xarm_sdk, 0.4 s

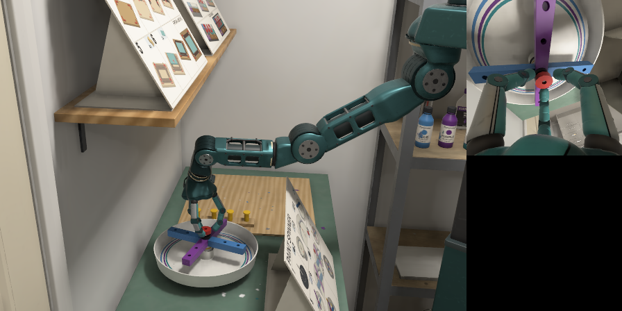R 511 355 126, -25 4 -97, -95 17 25, 36, tips 0 -26 152, 23 13 152, -23 13 152. Base. Camera -344 1258 869, 59 -71 -39, -76 -65 1
arm.set_servo_cartesian([511.0, 355.1, 125.7, 165.3, -0.2, -99.9])
arm.set_gripper_position(207)
arm.move_thumb(0.0, -26.5, 152.1)
arm.move_index(22.7, 13.1, 152.2)
arm.move_middle(-22.7, 13.1, 152.5)
base.move(0.0, 0.0, 0.0)

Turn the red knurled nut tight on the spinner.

arm.set_servo_cartesian([510.1, 356.0, 125.2, 164.8, 0.0, -100.4])
arm.set_gripper_position(178)
arm.move_thumb(0.0, -22.5, 152.1)
arm.move_index(18.7, 11.1, 152.2)
arm.move_middle(-18.7, 10.1, 152.5)
